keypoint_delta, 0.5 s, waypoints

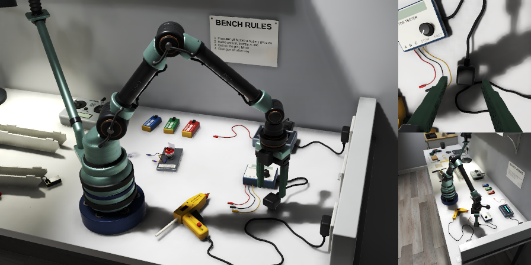R 140 920 1119, -1 100 0, 75 1 -66, 57. Camera 995, -3 55 83, 100 5 0

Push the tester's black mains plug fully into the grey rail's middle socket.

R502538500507500494495500507
